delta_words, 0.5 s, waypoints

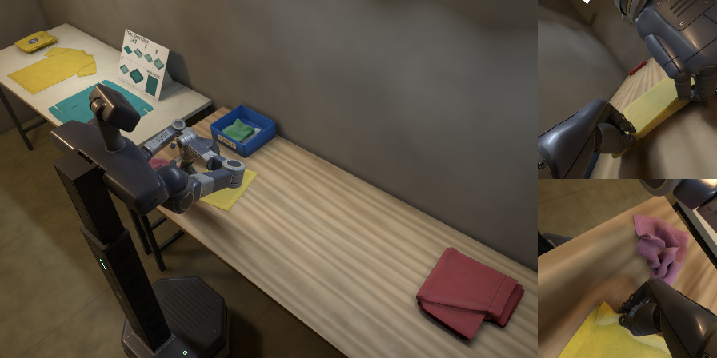R -429 1471 1514, 42 87 -24, -76 48 43, 0, tips 15 36 125, 23 50 126, 4 50 126, -13 47 122, -28 49 110. L -349 1471 1656, 42 88 -24, -76 48 44, 0, tips 15 -39 126, 23 -53 127, 1 -50 127, -13 -47 122, -28 -49 109. Base. Camera 2305, -4 69 72, 100 6 0

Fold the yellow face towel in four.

R left 8 down 8 away 5 tipnear 1 tipright 1t504535483i496480491m501491495r500500500l500501500 L left 8 down 9 away 5 tipnear 1 tipright 1t504464482i496520491m503511494r500499500l500500500 B500500500
